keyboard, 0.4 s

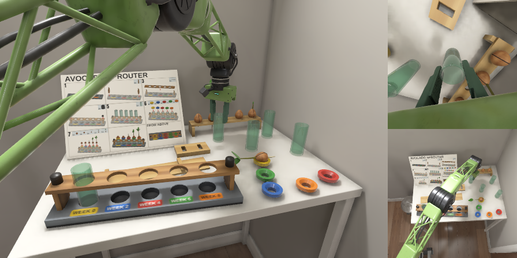R 94 318 805, 0 100 0, -81 0 58, 43. Base. Camera 402, 0 40 92, 100 1 0

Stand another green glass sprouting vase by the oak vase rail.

> r9 s1 x12
